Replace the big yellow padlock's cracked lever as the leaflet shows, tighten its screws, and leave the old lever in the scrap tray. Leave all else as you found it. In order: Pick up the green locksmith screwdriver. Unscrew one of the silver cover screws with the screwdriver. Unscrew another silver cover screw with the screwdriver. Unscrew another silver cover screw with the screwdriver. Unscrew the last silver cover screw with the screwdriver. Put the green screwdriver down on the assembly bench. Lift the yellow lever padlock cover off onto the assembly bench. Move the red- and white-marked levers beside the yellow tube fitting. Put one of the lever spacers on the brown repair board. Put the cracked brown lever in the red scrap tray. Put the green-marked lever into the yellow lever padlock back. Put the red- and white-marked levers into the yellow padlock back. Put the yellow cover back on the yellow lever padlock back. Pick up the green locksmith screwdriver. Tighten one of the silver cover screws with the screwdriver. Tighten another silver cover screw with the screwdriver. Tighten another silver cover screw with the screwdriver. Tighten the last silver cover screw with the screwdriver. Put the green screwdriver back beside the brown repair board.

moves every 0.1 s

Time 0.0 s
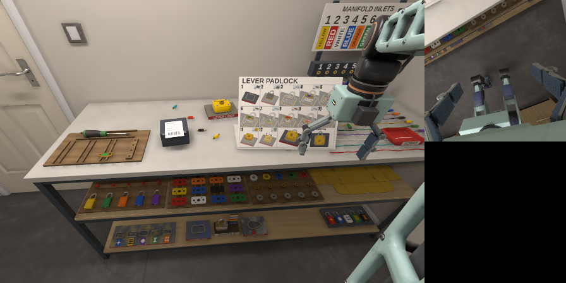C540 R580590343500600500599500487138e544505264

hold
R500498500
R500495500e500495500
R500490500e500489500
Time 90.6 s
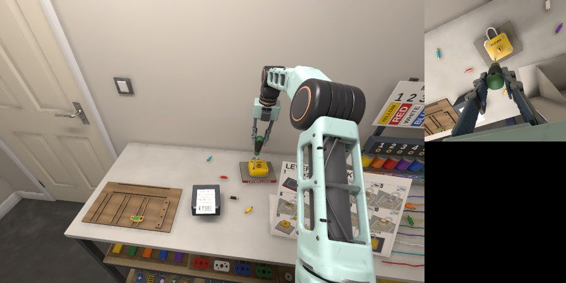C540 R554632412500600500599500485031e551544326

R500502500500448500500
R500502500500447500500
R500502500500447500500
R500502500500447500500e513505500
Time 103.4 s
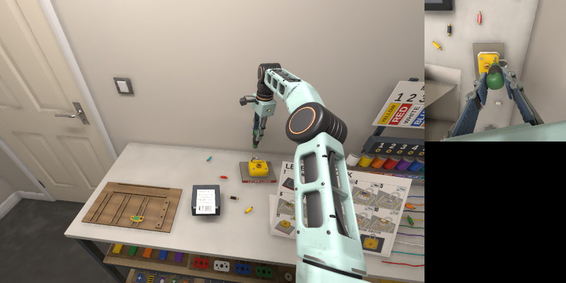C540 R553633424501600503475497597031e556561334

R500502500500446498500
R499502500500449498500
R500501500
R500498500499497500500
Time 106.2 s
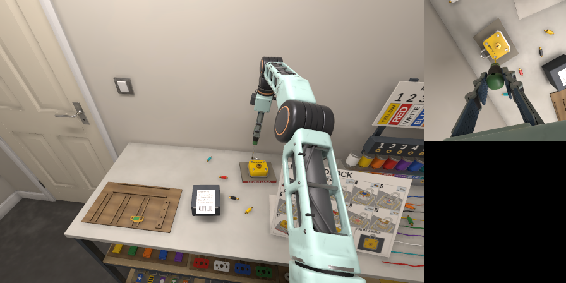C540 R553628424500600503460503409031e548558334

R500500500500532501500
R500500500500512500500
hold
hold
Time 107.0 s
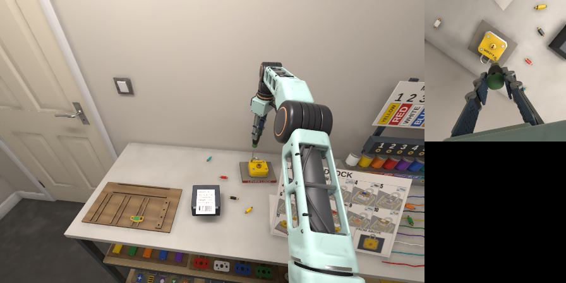C540 R553633424500600503433502426031e548558334

R500504500500478499500
R500501500500457498500
R500501500500448498500e508503500
R501501499500446498500
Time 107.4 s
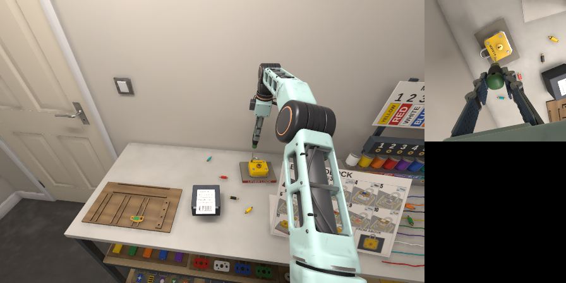C540 R553633424501600503490503401031e549559334

R501501500500447499500
R501501500500447498500
R500501500500446498500
R500501500500446498500
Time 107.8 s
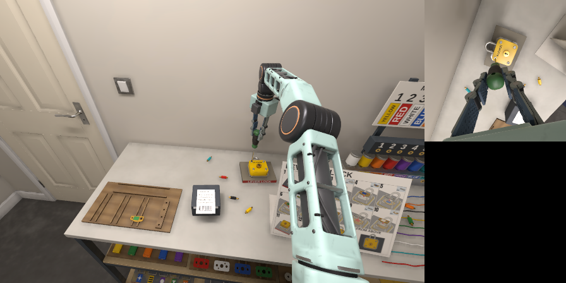C540 R554633424500600503557503418031e552559334

R500501500500446498500
R500501500500446498500
R500501500500446498500
R500501500500446498500
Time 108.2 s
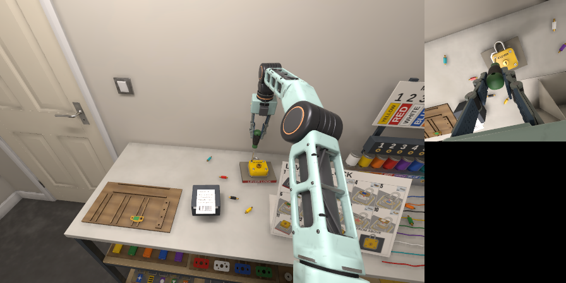C540 R553633424500600503600500495031e553560334

R500501500500446498500
R500501500500447498500
R500501500500446498500
R500501500500445498500
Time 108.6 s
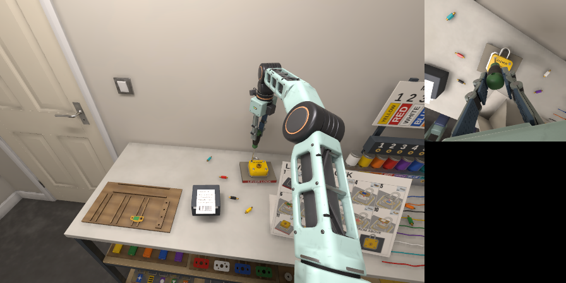C540 R553633424500600503572498570031e554561334

R500501500500446498500
R500501500500447498500e506504501
R500501500500447498500
R501501500500447499500
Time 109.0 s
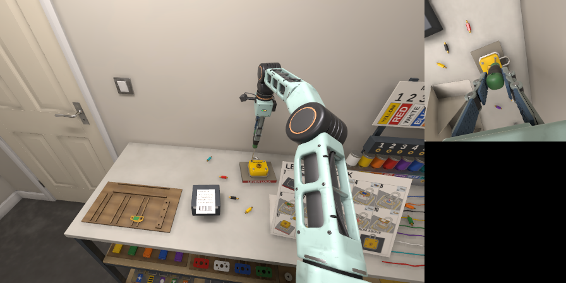C540 R554633424501600503499497600031e556562334

R501501500500446499500
R500501500500450498500
R499500500
R500497500500497500500
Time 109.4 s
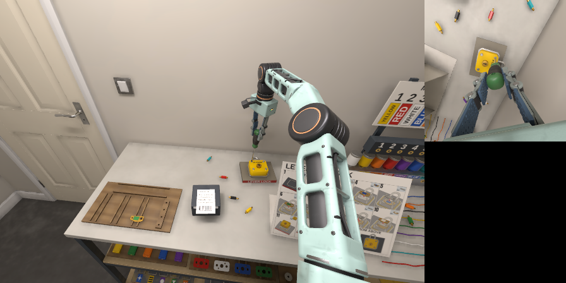C540 R554633424501600504448497586031e558562334

R500488500500505500500
R500480500500508500500
R499484500500525501500
R499494500499545502500
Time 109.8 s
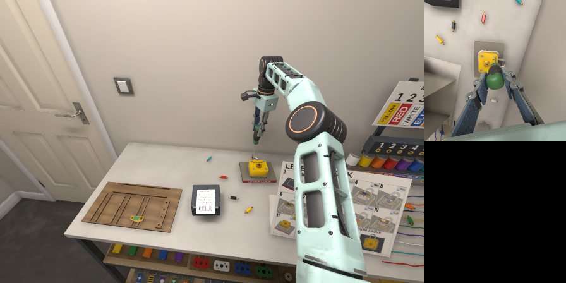C540 R554627424500600503475497597031e556561334

R500500500499554502500
R500500501500554501500
R500499500500555501500
R500500500500554502500
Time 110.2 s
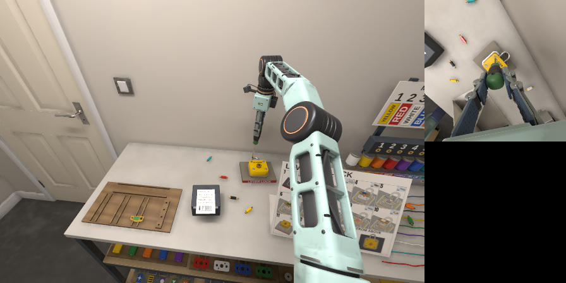C540 R553627424501600503546497589031e553561334

R500500500500555502500e501500500
R500500499500555502500
R501500499500556502500
R501500500500555502500
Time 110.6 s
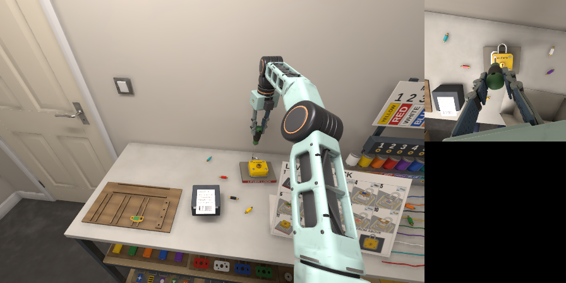C540 R554627424500600503599499516031e553560334

R500499501500555502500
R499499500500556502500
R499500500500555502500
R500500500500555502500
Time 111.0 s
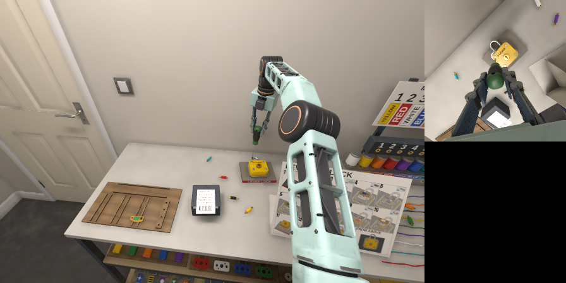C540 R553627424500600503578502438031e552560334

R501500500500556502500
R500499500500556502500
R500499500500555502500
R500500500500556502500
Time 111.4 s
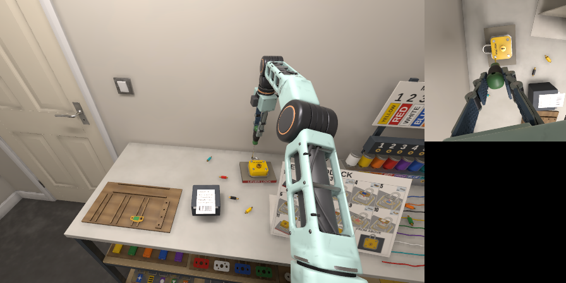C540 R554627424500600503506503400031e550559334

R500500500500555502500
R500499500500556501500e498500501
R500499500500555501500
R501500500500551502500
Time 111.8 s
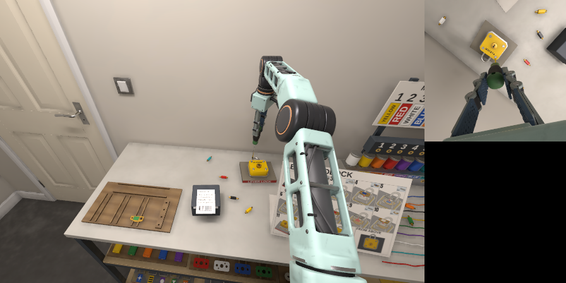C540 R553627424501600504429503429031e549558333

R500500500500531502500
R500500500500510500500
R500500500500502500500
hold
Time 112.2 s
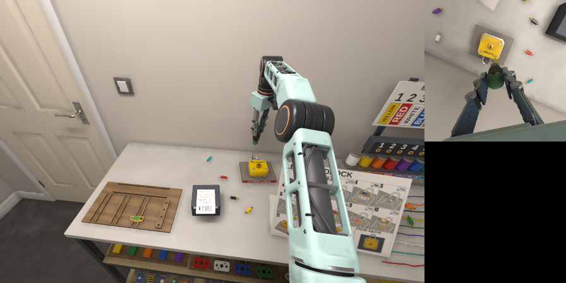C540 R554627424500600503418502443031e548558334

R500501500500501500500
R500507499500507500500
R500513498500512500500
R500512499500508500500
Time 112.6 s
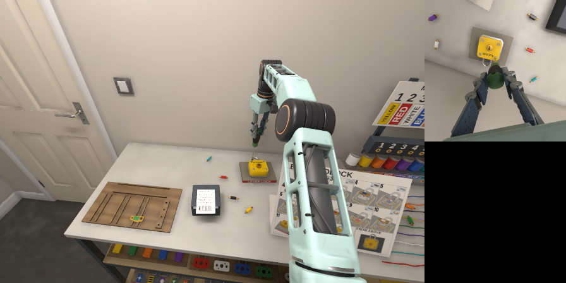C540 R554630423500600504413502452031e548557333

R500508500500499500500
R500505500500478500500
R500502500500458499500
R500501500500449499500
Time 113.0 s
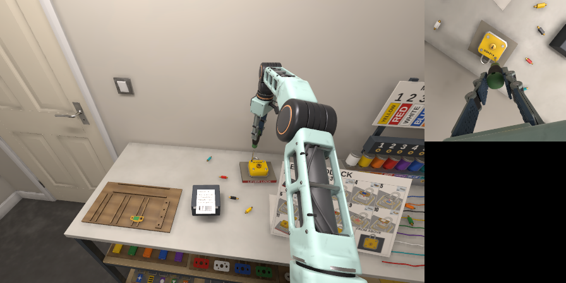C540 R553632424500600504438503421031e549557333

R500501500500448498500
R500501499500448498500
R500501500499448498500
R500501500499447499500
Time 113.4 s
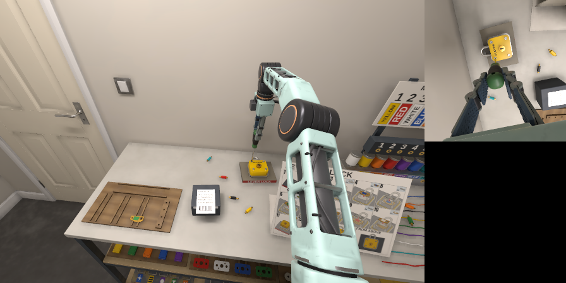C540 R553632424501600503513503401031e550558333

R500501499499446499500
R500501499500447499500
R500501499499448498500
R500501499499448498500e506506501
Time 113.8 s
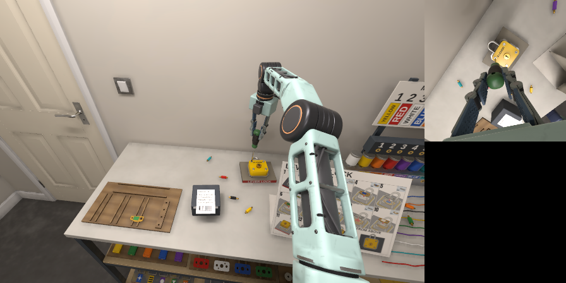C540 R553632424501600503580502440031e552559333

R500501499499448499500
R501501499499448499500
R500501499499447498500
R500501499499447498500
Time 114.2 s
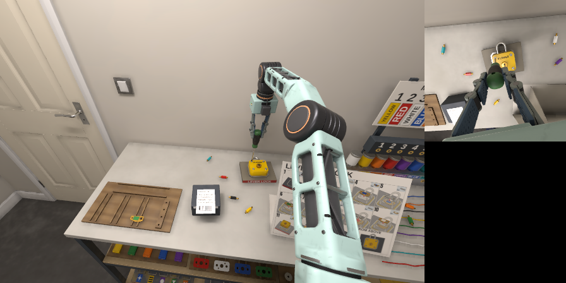C540 R553632424500600504599499515031e555560333

R500501499499447498500
R500501499499447498500
R500501499499447498500
R500501499499448498500
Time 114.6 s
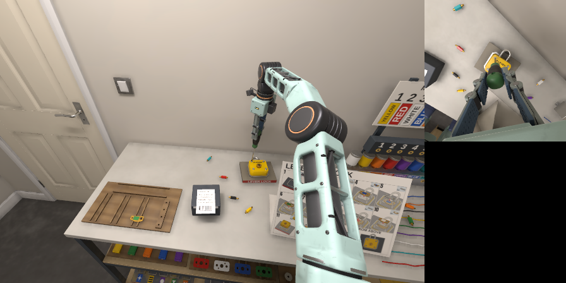C540 R553632424501600503558497581031e556561334

R500501499499448498500
R501501499499447498500
R501501499499447498500e506506501
R500501499499448498500
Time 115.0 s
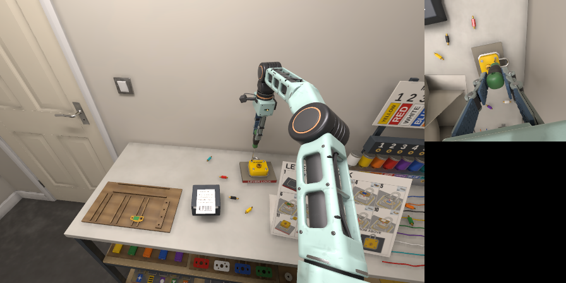C540 R553632424501600504493497600031e558562333

R500501499499447498500
R500501499499447498500
R500501499500452499500
R500500500499473499500
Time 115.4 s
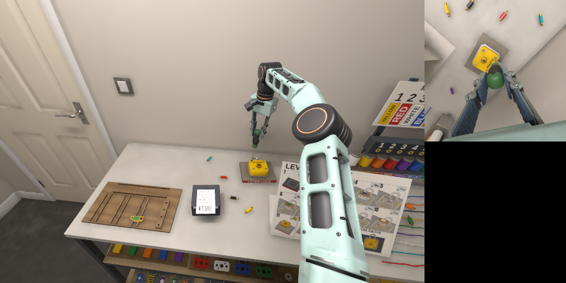C540 R553632424500600504422498562031e560562333

R500497500499497500500
R500488500499505500500
R500479499500508500500
R499484500500525501500
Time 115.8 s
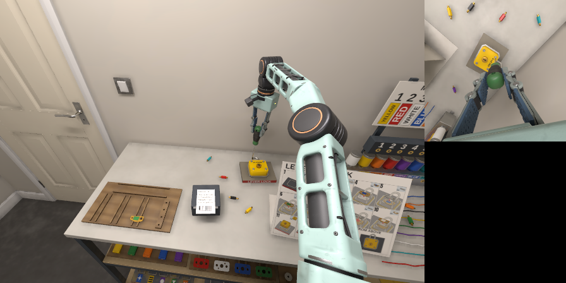C540 R553626424500600503430498571031e557562334

R500495500500544501500
R500500500500553502500
R500499500500555502500
R500499500500555502500
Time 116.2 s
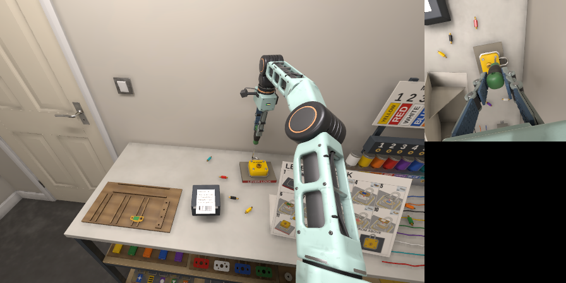C540 R553626424500600503501497600031e556561334

R500500500500555501500
R500500500500555501500e499501501
R499500500500556502500
R500500500500555503500
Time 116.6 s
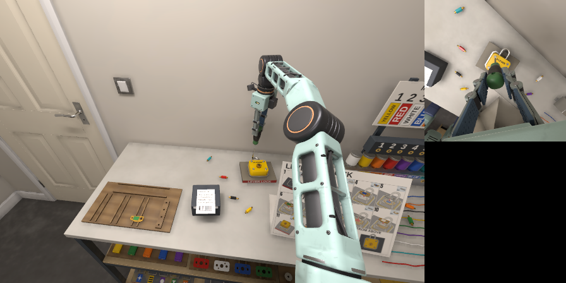C540 R553626423501600503575498566031e555561334

R501499500500554502500
R500500500500554502500
R500500500500556502500
R500500500500556502500
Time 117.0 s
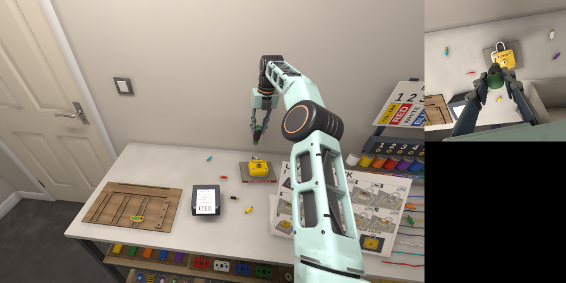C540 R553626424500600503600500499031e553560334

R500499500500555502500
R500499500500555502500
R500499500500555502500
R500500500500556502500
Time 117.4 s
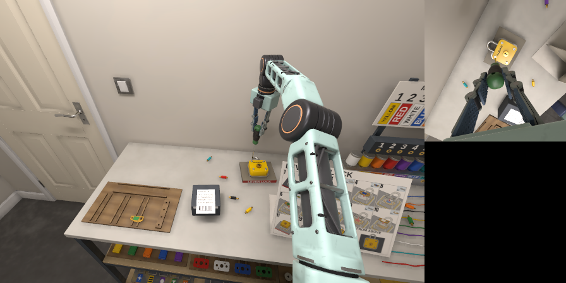C540 R553626424500600503566502425031e552559333

R500500500500555502500
R500500500500555502500e499499501
R500500500500555502500
R500500500500555502500
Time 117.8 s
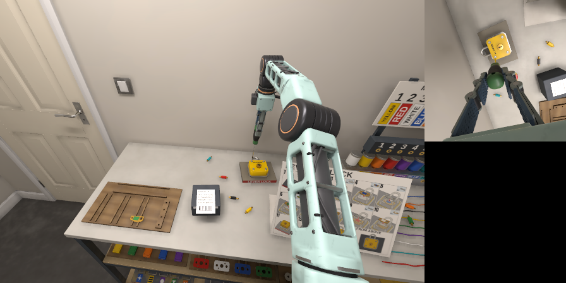C540 R553626424500600503478503402031e551558333

R500499499500551502500
R500499500500532501500
R500500500500511500500
hold
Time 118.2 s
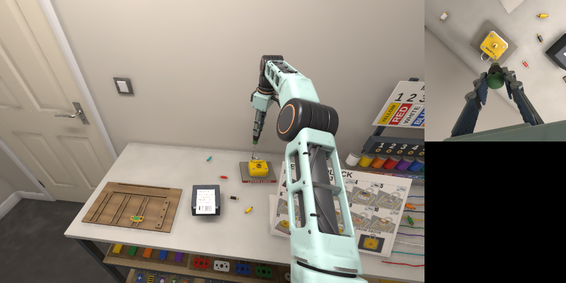C540 R553626423500600503443503418031e549557333

hold
R501507500500507500500
R501514501500514501500
R500514501500510501500
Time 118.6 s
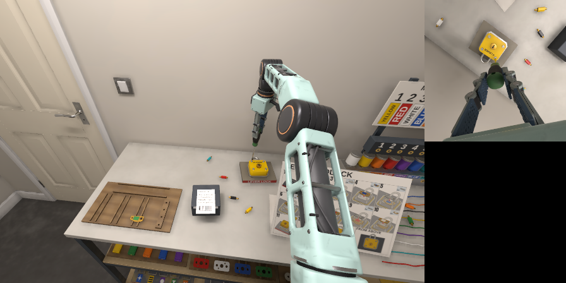C540 R554630424500600503434503424031e550558333

R499509500500500500500
R499504499500478499500
R500501500500457499500
R500500500500447499500
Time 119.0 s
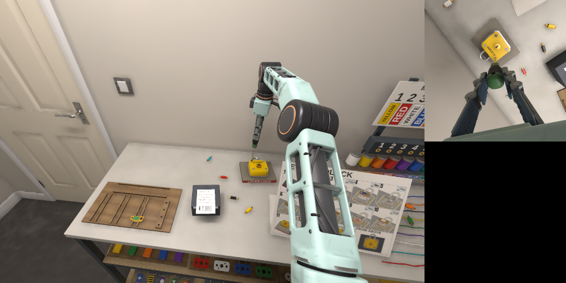C540 R554632424500600503469503405031e550558333

R500500500500446499500
R500500499500446499500e508504500
R500500500500447499500
R500500499500446499500
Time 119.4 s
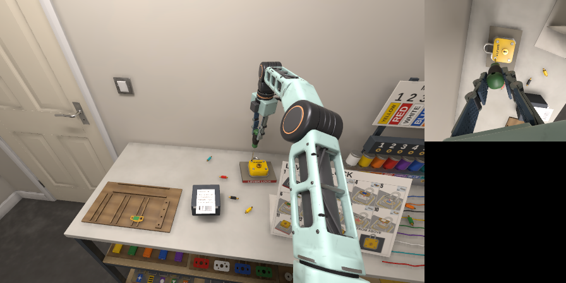C540 R553632424500600503548503413031e553559334

R500500499500447499500
R500500500500447499500
R500500500499446499500
R500500500499447499500
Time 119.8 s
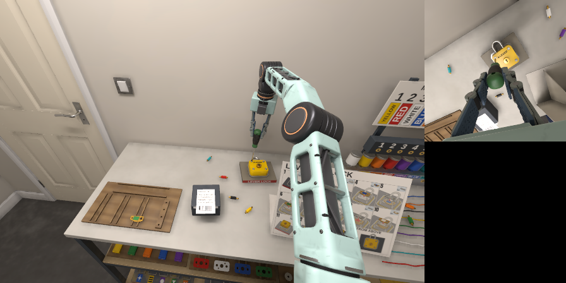C540 R554632424500600503594501465031e554561334

R499500499500446498500
R500500498500446499500
R500500499500445499500e506503500
R500500499499447499500
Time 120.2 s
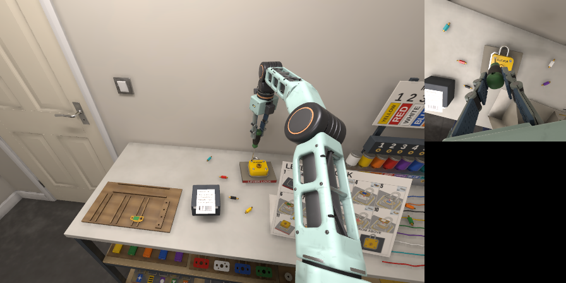C540 R553632424500600503585498553031e556562334

R500500499500447498500
R500500499500446498500
R500500499500446499500
R500500500499446498500
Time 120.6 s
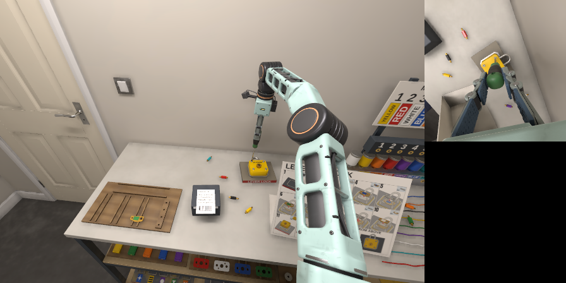C540 R554632424500600503520497598031e557562334

R499500500500446498500
R500500499500446498500e506503499
R500500499500451499500
R501499500
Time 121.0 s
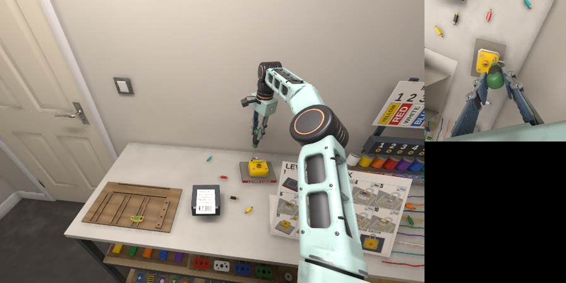C540 R553632424500600503453497588031e559563334

R500496500499497500500
R499487499499505500500
R499481499500508500500
R500485500501525500500
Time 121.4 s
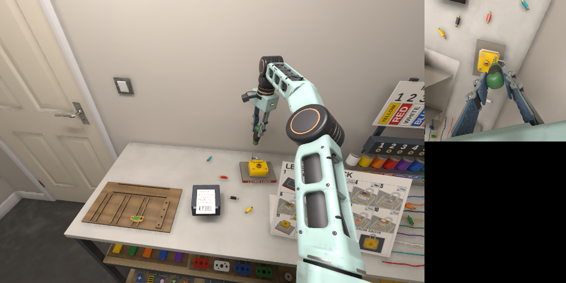C540 R554626424500600503459498591031e557563334

R500495500500544501500
R500500500500554502500
R500500500500555502500
R500499500500555501500
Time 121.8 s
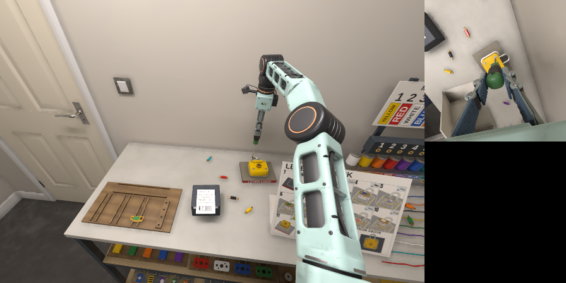C540 R553626424500600503536497593031e555561334

R500499500500555502500
R500500500500555502500
R500500500500555502500e500502502
R500500500500555502500
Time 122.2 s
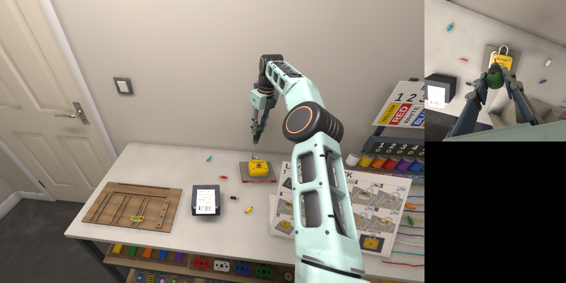C540 R553626424500600503594499535031e554561334

R501500500499555502500
R500499500500555502500
R499500500500556502500
R500499500500555502500
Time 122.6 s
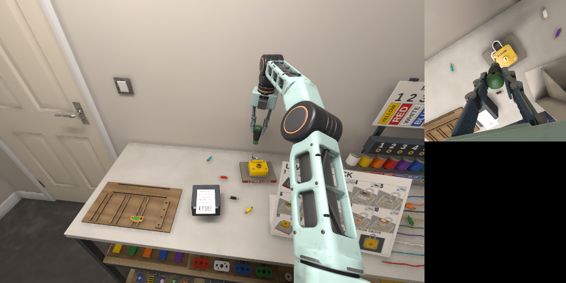C540 R554626424500600503589501454031e553561334

R500500500500555502500
R500500500500554502500
R500500500500555502500
R500499500500555502500
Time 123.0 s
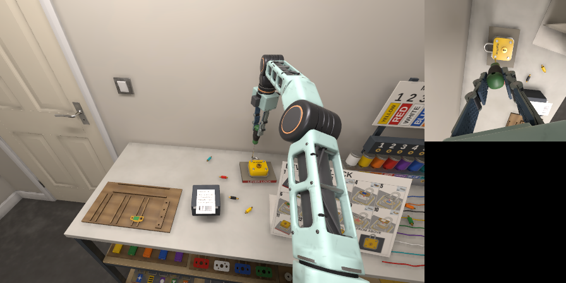C540 R553626424500600503526503403031e552559334

R500500500500555501500
R501500500500555501500
R500500500500556502500e499499500
R500499500500555502500
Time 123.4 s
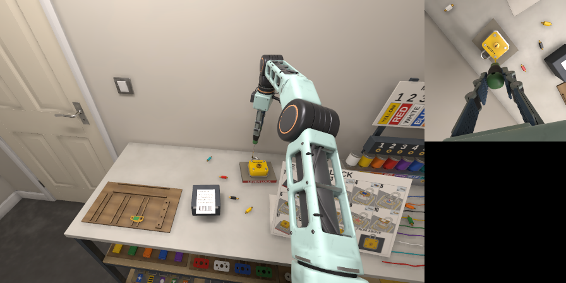C540 R554626424500600503446503416031e550558333

R501499500500552502500
R500499500500532501500
hold
R500500500500502500500
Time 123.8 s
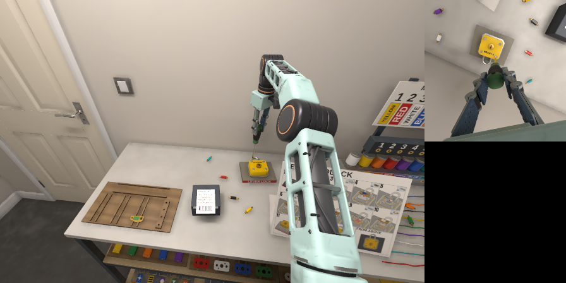C540 R554626424500600503418502443031e550558333

hold
hold
R499508499500507500500
R499516499500513501500
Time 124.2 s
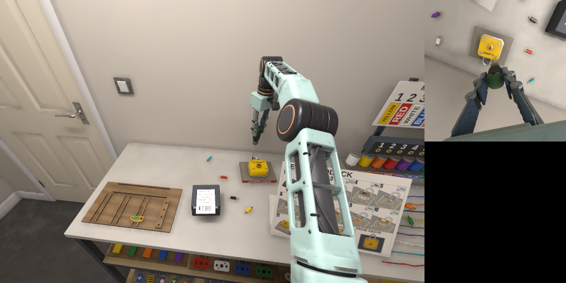C540 R553628424500600503414502449031e550558333

R499515500500510501500
R500509500500500500500
R500504500500478499500
R500502500500458499500
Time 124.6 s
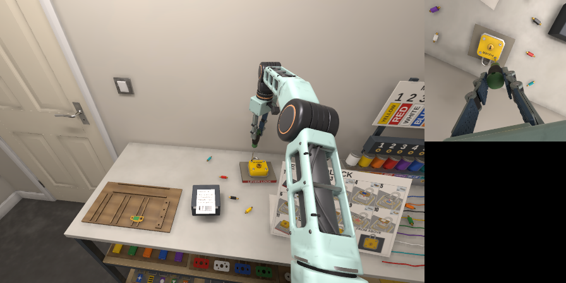C540 R553632424501600504424503435031e550558333

R500501500500449499500
R500501500500448499500
R500501500500447499500
R500501500499448499500e507506500
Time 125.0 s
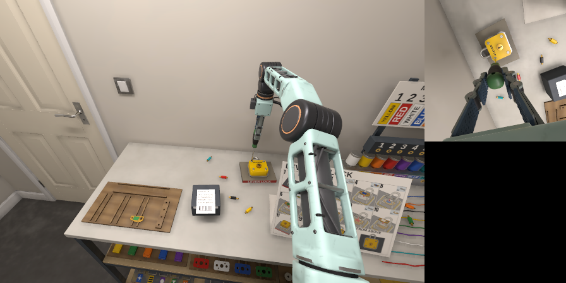C540 R553632424500600504493504400031e552559333

R499501500500448499500
R500501499500448499500
R500501499500447499500
R500501500499447499500
